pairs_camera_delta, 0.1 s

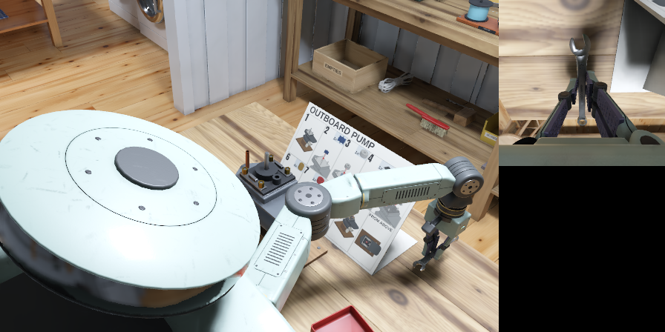R 467 213 1220, 0 77 64, -60 -51 62, 14. Base. Camera 1008, 0 -78 -63

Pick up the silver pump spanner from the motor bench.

position x=-33 y=-27 z=-47 rotation rx=-0.5 ry=-0.2 rz=+0.2 grip=-14 | base forward=+0 left=+0 turn_left=+0.0
